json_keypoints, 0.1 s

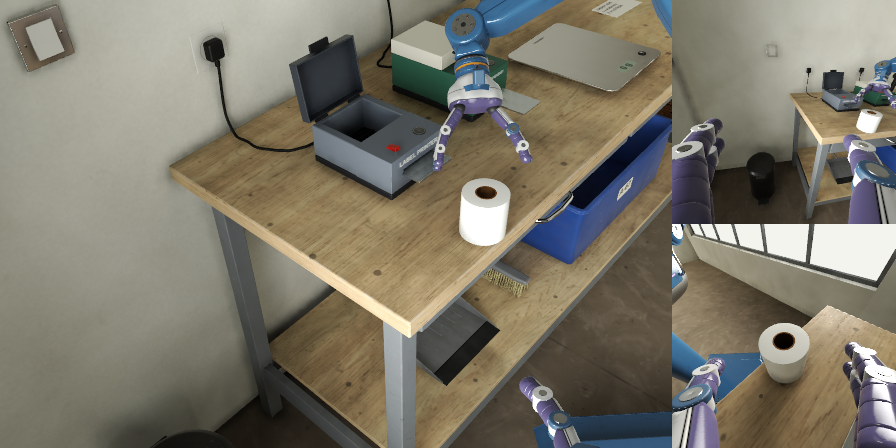R 491 -259 1016, 0 82 -57, 100 0 0, 126, tips 0 -75 146, 12 74 147, -12 74 147. L 605 323 1128, 57 -80 -18, -82 -57 -4, 126, tips 0 75 145, 12 -74 147, -12 -74 147. Camera 701 655 1680, 4 -75 -66, -100 1 -7
{"right": {"points": [491.5, -357.5, 1084.1, 418.3, -259.1, 1015.5, 564.4, -258.8, 1015.7], "thumb": [0.0, -74.8, 145.6], "index": [11.5, 73.5, 146.7], "middle": [-11.5, 73.5, 146.7]}, "left": {"points": [536.5, 419.4, 1150.1, 545.0, 281.4, 1125.2, 664.6, 365.1, 1131.0], "thumb": [0.0, 75.1, 145.5], "index": [11.5, -74.1, 146.5], "middle": [-11.5, -74.1, 146.5]}}

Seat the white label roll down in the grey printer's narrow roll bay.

{"right": {"points": [492.9, -338.2, 1058.7, 428.8, -239.8, 990.1, 556.8, -239.5, 990.3], "thumb": [0.0, -63.0, 145.5], "index": [11.5, 61.8, 146.7], "middle": [-11.5, 61.8, 146.7]}, "left": {"points": [536.4, 419.3, 1150.0, 545.1, 281.3, 1125.1, 664.6, 365.1, 1130.9]}}
